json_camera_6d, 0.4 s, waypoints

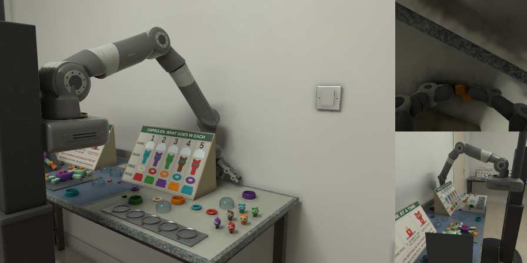R 56 221 1423, 4 99 17, 97 0 -24, 23, tips 0 -24 158, 30 125 157, 0 22 160, -30 124 157. Base. Camera 441, 1 -99 -15
{"arm": {"position": [0.056, 0.221, 1.423], "rotation": [0.237, -0.169, 0.957, 0.971, 0.004, -0.240], "gripper": 0.023, "thumb": [0.000, -0.024, 0.158], "index": [0.030, 0.125, 0.157], "middle": [0.000, 0.022, 0.160], "ring": [-0.030, 0.124, 0.157]}, "base": [0.000, 0.000, 0.000]}

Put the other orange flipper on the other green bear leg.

{"arm": {"position": [0.056, 0.222, 1.423], "rotation": [0.237, -0.170, 0.957, 0.971, 0.004, -0.240], "gripper": 0.013, "thumb": [0.000, -0.018, 0.158], "index": [0.030, 0.124, 0.157], "middle": [0.000, 0.018, 0.160], "ring": [-0.030, 0.125, 0.157]}, "base": [0.000, 0.000, 0.000]}
